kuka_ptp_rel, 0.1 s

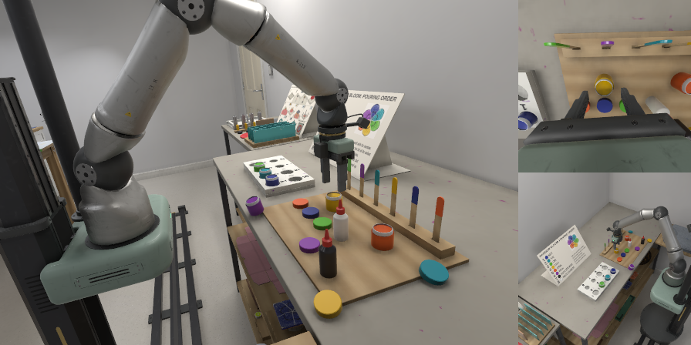R joints 30 37 32 99 -24 51 9, 570 -57 86, 0 0 -100, 7 -100 0, 60. Torso joints 493. Base. Camera 208 -686 383, 24 91 -33, 95 -29 -11

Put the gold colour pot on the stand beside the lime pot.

PTP_REL {A1 -0.43, A2 0.85, A3 -0.65, A4 0.56, A5 -0.59, A6 -1.46, A7 0.48}
